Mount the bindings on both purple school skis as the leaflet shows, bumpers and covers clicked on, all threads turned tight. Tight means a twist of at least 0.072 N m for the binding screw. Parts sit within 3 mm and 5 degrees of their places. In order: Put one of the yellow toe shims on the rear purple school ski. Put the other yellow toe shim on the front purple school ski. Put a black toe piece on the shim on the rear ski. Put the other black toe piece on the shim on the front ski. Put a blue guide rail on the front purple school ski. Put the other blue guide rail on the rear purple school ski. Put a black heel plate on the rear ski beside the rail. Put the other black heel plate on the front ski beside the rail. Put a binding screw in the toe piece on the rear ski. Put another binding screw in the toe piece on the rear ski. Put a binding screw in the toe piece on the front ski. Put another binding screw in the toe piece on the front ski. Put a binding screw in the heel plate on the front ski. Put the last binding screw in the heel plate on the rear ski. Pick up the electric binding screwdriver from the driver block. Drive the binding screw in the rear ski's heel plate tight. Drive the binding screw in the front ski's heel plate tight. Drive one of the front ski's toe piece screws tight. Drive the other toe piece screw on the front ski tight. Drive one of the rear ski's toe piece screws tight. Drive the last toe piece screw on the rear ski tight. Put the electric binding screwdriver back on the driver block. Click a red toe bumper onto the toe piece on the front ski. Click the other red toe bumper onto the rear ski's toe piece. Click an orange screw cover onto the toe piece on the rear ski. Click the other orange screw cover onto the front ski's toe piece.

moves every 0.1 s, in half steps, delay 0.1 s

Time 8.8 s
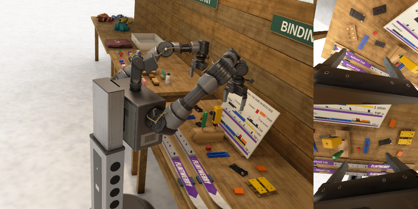C526 R617678624500600500557500418110e580612572 L582684730500600500556500417110e522629707

hold
R500498500 L500498500
R500492500e500492500 L500492500e500492500
R500482500e500482500 L500482500e500482500
R498474499e501474498 L498474499e499472502
R498466499e501466498 L498466499e499466502
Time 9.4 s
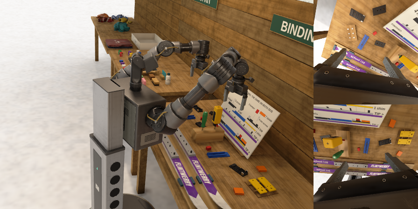C526 R617675624500600500557500418110e580609572 L582681730500600500556500417110e522626707

R498460499e500460500 L500458500e500460500
R500452500e498454503 L500450500e499454497
R500444500e494450506 L500444500e489444498
R499446502e495452504 L499448502e493444500
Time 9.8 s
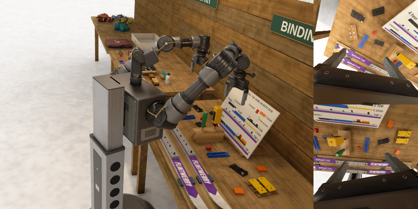C526 R617666624500600500557500418110e579599573 L582672730500600500556500417110e521616707

R499448502e499452502 L499450502e495448501
R500452500e500454500 L500452500e499452502
R503454499e500452500 L502452501e500452500
R500452500e500452500 L500452500e497452501
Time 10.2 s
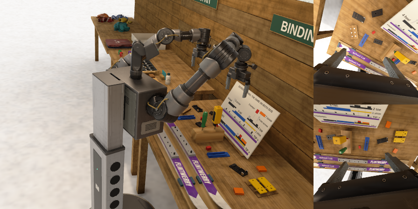C526 R617656624500600500557500418110e579589573 L582662730501600500556500417110e521605707

R498450499e500452500 L500450500e497452501
R497450501e500454500 L498450499e500452500
R497452501e500452500 L500450500e500452500
R500452500e499452502 L500452500e500452500
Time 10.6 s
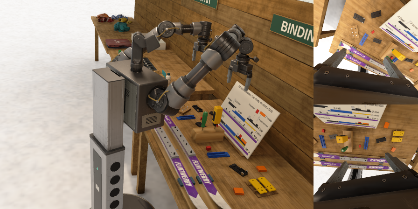C526 R617646624500600500557500418110e579579573 L582652730500600500556500417110e521595707

R501452498e499452502 L500450500e499452502
R500450500e499452502 L500450500e497452501
R500454500e500454500 L500454500e502456501
R499454502e500454500 L499454502e502456501
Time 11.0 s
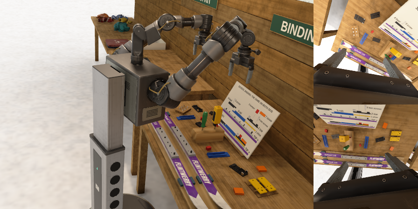C526 R617636624500600500557500418110e579570573 L582642730500600500556500417110e520585707

R500452500e500454500 L499454502e502456501
R500452500e500454500 L500452500e500454500
R500454500e500454500 L500454500e500456500
R500452500e499454502 L500452500e497452501
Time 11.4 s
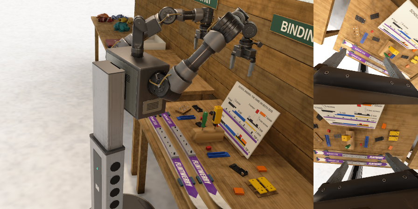C526 R617626624500600500557500418110e579560573 L582632730500600500556500417110e521576707

R498452499e500454500 L500452500e500454500
R497452501e500454500 L500452500e500454500
R500452500e500452500 L500450500e498452499
R500452500e499452502 L500450500e497452501
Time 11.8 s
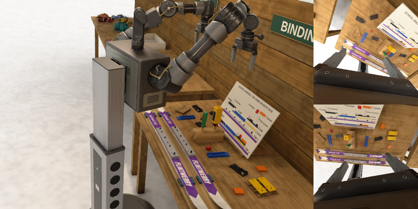C526 R617616624500600500557500418110e579550573 L582623730500600500556500417110e521566707

R500450500e500452500 L500450500e500452500
R498452499e500452500 L500452500e500454500
R500454500e501454498 L500456500e504458500
R500462500e505458496 L499462502e512468500
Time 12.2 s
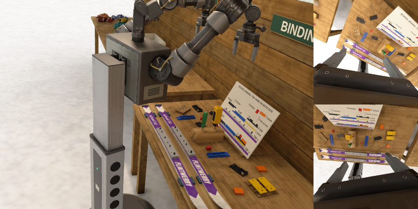C526 R617607624500600500557500418110e579540572 L582613730501600500556500417110e521556707

R500470500e508466495 L500470500e510472503
R500480500e504476498 L500480500e502478504
R500490500e500488500 L500488500e499488502
hold
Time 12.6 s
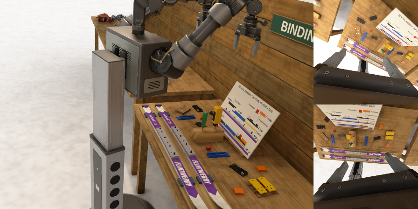C526 R617601624500600500557500418110e580535572 L582607730500600500556500417110e522552708

hold
hold
R505514491500496500460
R511536481500488500460
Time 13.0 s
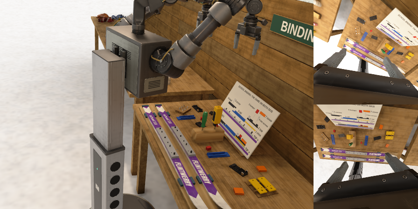C526 R617602623500600500558500418110e581535571 L582607730500600500556500417110e522552707

R521568468500478500460
R527594458500468500460
R532614449500460500460e547554449 L501500498
R533620448500456500472e552566447
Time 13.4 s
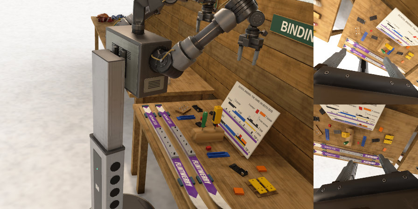C526 R622619616500600500573500432060e589544562 L582607730500600500556500417110e522552707

R533622448500452500500e556576449
R533620448500452500500e554586451
R534622446500452500500e549590452
R535622444500452500500e545596452
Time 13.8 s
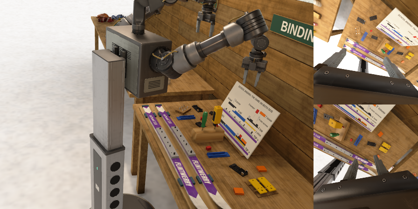C526 R629645605500600500592500460046e600561552 L582607730500600500556500417110e522552707

R536622442500454500500e538598455
R536620442501456498500e531596460
R536618442501460498500e523596460
R536616442501464498500e519596465
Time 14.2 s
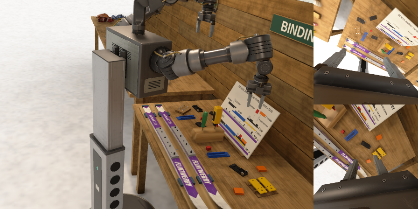C526 R637670593499600500599501490046e607581544 L582607730500600500556500417110e522552707

R537616441500466500500e514594469
R537614441500468500500e509588473
R539616437499472497500e507586481
R542614437499476497500e503582483
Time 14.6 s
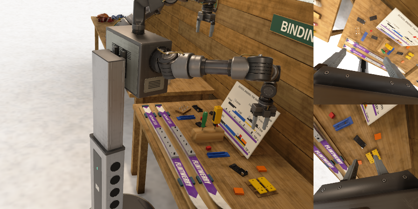C526 R645694581499600500599501512046e609599539 L582607730500600500556500417110e522552707

R543612435501478498500e502578492
R542612432500480500500e503572502
R543608435501484498500
R542608437501486498500
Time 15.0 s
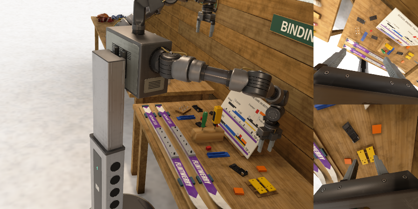C526 R653717566499600500597501526046e610614539 L582607730500600500556500417110e522552707

R538606443501488498500
R531604456501490498500
R520582474501494498500
R510558492
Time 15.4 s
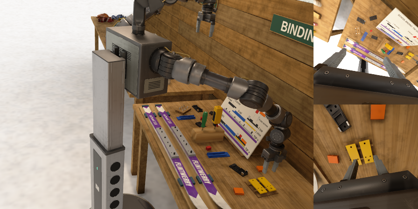C526 R659738556499600500594501533046e612628546 L582607730500600500556500417110e522552707

R505528503
hold
R501500503
hold
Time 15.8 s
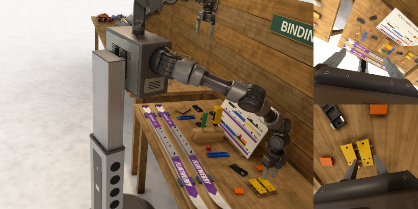C526 R660741556500600500594500533046e612631549 L582607730500600500556500417110e522552707

hold
R499512502500498500500
R499526502
R499538502
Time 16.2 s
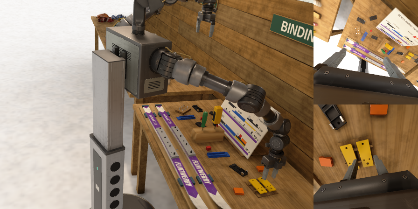C526 R660744556500600500594500534046e612633550 L582607730500600500556500417110e522552707

R499540502
R500534500
R500526500
R500514500
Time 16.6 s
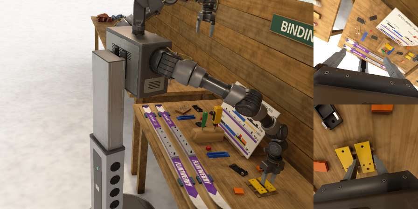C526 R660751556500600500594500534046e611640554 L582607730500600500556500417110e522552707

hold
hold
R500498500501500498486
hold
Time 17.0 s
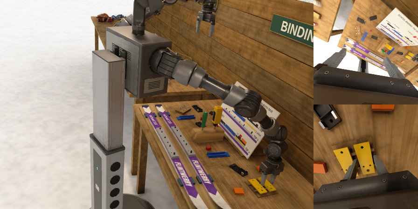C526 R660752557500600500594500534046e611640554 L582607730500600500556500417110e522552707

R500500500500500500500
hold
hold
hold
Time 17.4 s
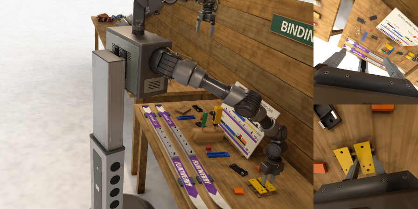C526 R660752556500600500594500534039e611640554 L582607730500600500556500417110e522552707

R497486501500500500492
R494474503
R475470515
R449476528
R422480545
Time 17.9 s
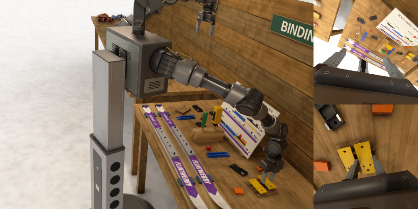C526 R657747559500600500594500534039e611634547 L582607730500600500556500417110e522552707

R401482558500502500500
R390484565
R386484567
R383486568501502503500
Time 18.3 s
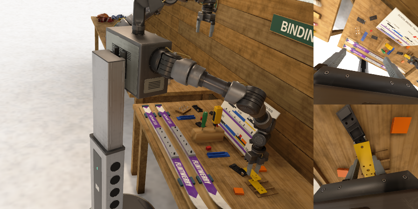C526 R637744570501600500595499533039e608629538 L582607730500600500556500417110e522552707

R383488568
R383488568501502503500e505504515
R382486570500502500500e512506528
R383486568500502500500e515514541
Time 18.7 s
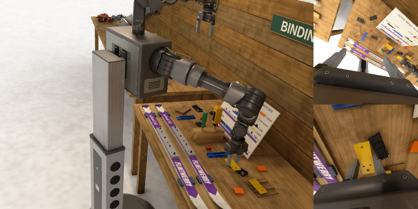C526 R613741584501600500595500531039e608630540 L582607730500600500556500417110e522551707

R383488568e518524557
R385486569501502503500
R386486567499504502500
R387486566
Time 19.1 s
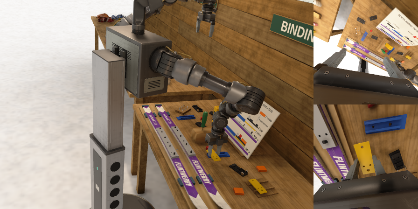C526 R590738598500600500595499530039e612636553 L582607730500600500556500417110e522552708

R388488564500502500500
R404494557e506538624
R421500547e497532615
R450510529e494526573
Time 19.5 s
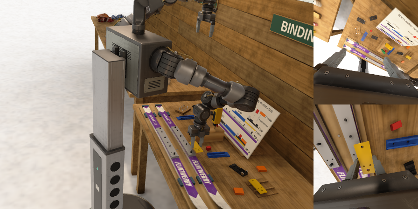C526 R569736610501600500596499529039e613644578 L582607730500600500556500417110e522552707

R474520513
hold
R500506500
hold
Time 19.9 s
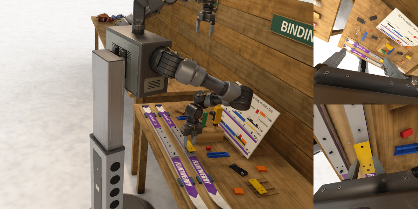C526 R564739613500600500596500528039e612647582 L582607730500600500556500417110e522552707

hold
R499500502
hold
hold
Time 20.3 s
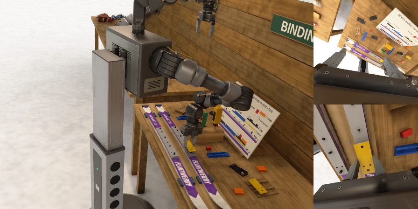C526 R564739613500600500596500528039e612647582 L582607730500600500556500417110e522552707

hold
R500502500500502500500
R500504500
R500508500
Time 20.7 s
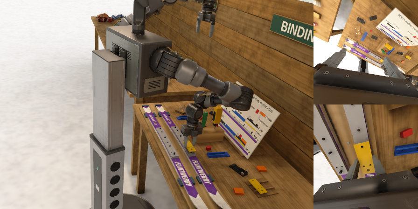C526 R564740613500600500596500528039e612647582 L582607730500600500556500417110e522552707

R500512500
R500512500
R500512500
R500512500
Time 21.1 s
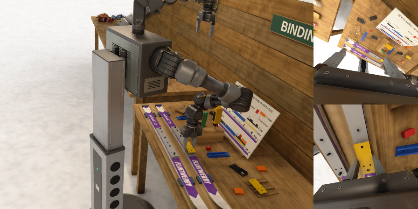C526 R564742613500600500596500528039e611649581 L582607730500600500556500417110e522552707

R500510500
hold
hold
hold
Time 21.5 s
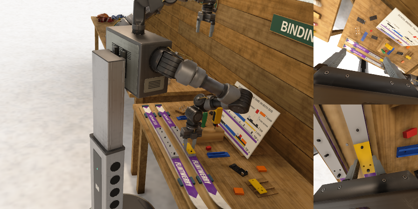C526 R564743613500600500596500528039e611650580 L582607730500600500556500417110e522552707

R500500500500500500517
hold
hold
hold
R498500499
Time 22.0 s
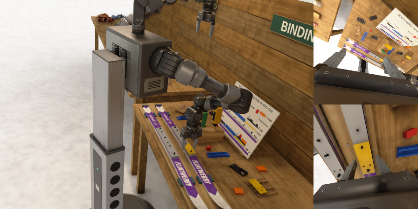C526 R564743613500600500596500528056e611650580 L582607730500600500556500417110e522552707

hold
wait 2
R500484500
R504470498500500500506
R518468485
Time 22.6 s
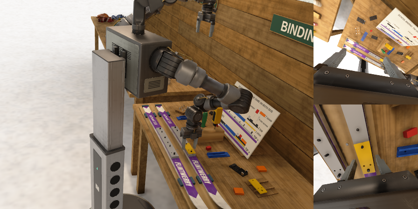C526 R564741613500600500596500528056e612648581 L582607730500600500556500417110e522552707

R537474468
R563480449
R584484433500498500500e502444371
R597488422e489442361
